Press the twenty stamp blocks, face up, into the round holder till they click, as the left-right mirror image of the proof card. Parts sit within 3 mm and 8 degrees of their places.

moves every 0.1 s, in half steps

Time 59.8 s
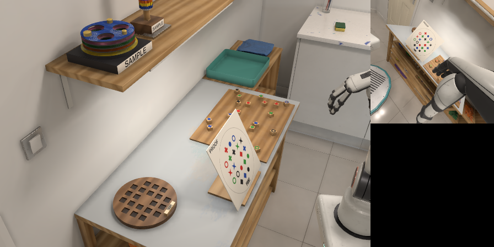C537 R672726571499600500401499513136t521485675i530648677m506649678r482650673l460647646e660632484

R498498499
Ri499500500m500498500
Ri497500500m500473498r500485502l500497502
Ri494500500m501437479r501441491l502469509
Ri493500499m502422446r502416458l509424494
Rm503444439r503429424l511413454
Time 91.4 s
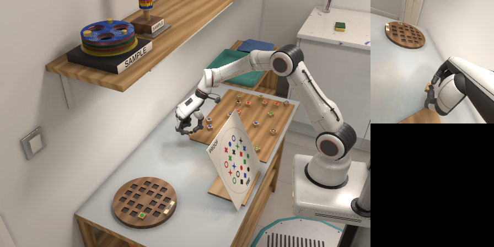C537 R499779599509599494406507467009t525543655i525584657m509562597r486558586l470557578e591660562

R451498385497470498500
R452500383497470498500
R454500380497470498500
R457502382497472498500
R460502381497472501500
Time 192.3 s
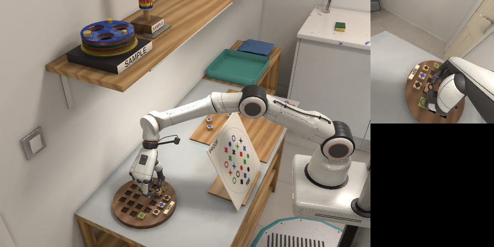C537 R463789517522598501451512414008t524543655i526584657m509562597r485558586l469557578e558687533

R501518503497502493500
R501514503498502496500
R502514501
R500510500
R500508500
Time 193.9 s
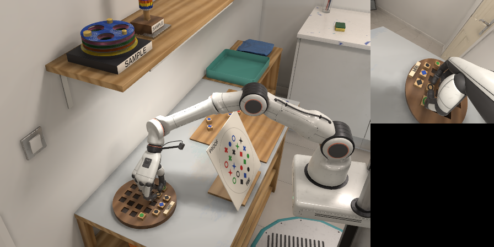C537 R464795517514599497449504414009t524543655i526584657m509562597r485558586l469557578e559685534

R502496501i500501500
Rt500498500i500502500
R502494501t500497500i500506500m500500501r500500501l500500501
R503492499t499492500i498511500m500500505r500500503l500500502
R500488496501500503500t498489502i498514500m500500506r500498504
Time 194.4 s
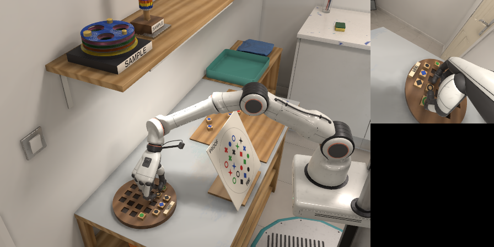C537 R464794517514599497449504414015t524539655i525590657m509562599r486558587l469557579e559685534

R499486490501498506500t499493500m500500506r500498504l501500502
R496486481502496511500t500498499r500500503l501500502
R493494474504494517500r500500503l501500502
R492500471504494517500m499500501l500500502
R495506475503494514500i500500499r500500502l500499502
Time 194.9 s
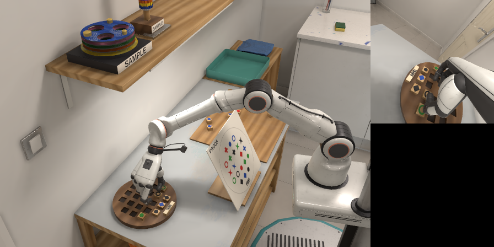C537 R461793512503600500452501412027t524533654i524600657m509562605r486557593l469557582e561680531

R499512487
R502520497l501499501
R506526502l501499501
R509532501
R509542501t500499503
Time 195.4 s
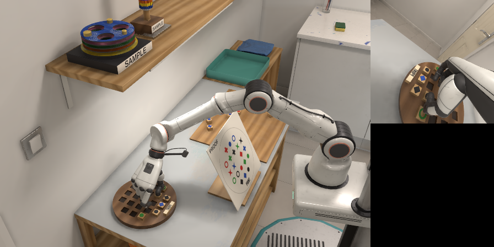C537 R461795511500600501453501412026t524534651i524600656m508562605r486557594l470555585e561680530

R510548499
R511548498t499498506
hold
Rt500497508
hold
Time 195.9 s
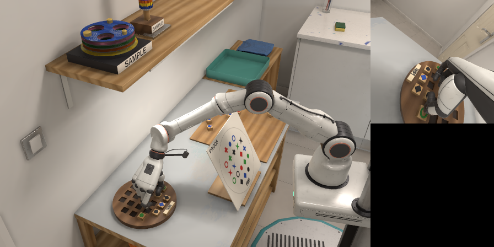C537 R461796511500600503453503412025t523535649i524600656m508562605r486557594l470555585e561680530

R507540497t500496509
R502512497t501495510
R499482502492500502500t501495511
R505472525493508503500t500494509
R514470556496518502500t500495505
